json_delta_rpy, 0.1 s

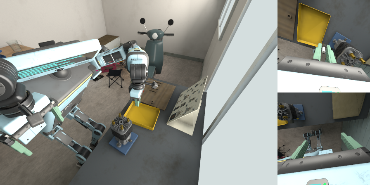R 336 -272 1125, 0 0 -100, 0 -100 0, 110. L 515 89 962, 0 0 -100, 3 -100 0, 16. Base. Camera 677 -371 1484, -24 70 -67, 95 33 0

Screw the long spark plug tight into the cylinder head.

{"left": {"position": {"x": -4.6, "y": -11.6, "z": 6.1}, "rotation": {"roll": 0.1, "pitch": 0.0, "yaw": 3.9}, "grip": 0.12}}
